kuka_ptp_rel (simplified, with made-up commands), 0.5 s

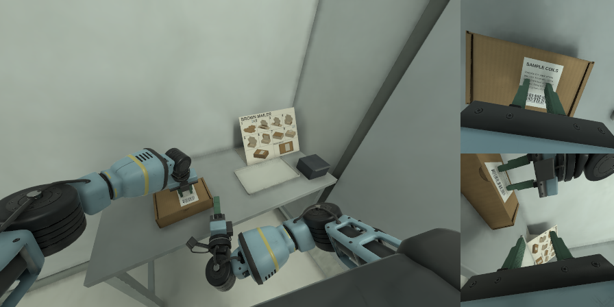R joints 65 18 -104 103 -41 -103 13, 474 -60 127, 99 -13 0, 0 1 100, 50. L joints 95 6 -102 54 82 -70 63, 603 58 80, 15 3 -99, 19 -98 0, 31. Torso joints 489. Base. Head -15 37. Camera 135 -22 626, 77 -20 -61, -25 -97 0

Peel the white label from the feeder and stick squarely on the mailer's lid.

R: PTP_REL {A1 0.03, A2 0.01, A3 0.03, A4 -0.09, A5 0.07, A6 0.10, A7 0.05}
L: PTP_REL {A1 0.59, A2 2.99, A3 -3.19, A4 10.82, A5 -1.70, A6 1.54, A7 8.68}
